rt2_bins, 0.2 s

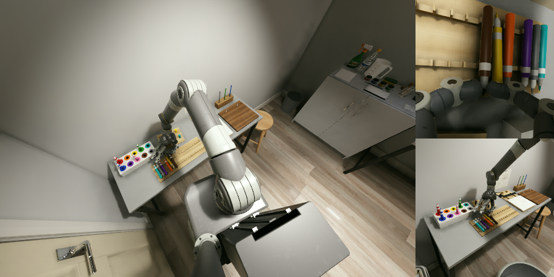R 508 212 786, -49 26 -83, -24 88 42, 4, tips 0 -15 158, 30 115 165, 0 12 160, -30 115 164. Base. Camera 4 129 1703, 48 -21 -85, -40 -92 0

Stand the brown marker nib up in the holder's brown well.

0 126 123 148 118 117 125 255 128 128 128 128 125 130 128 128 128 128 124 130 128 128 128
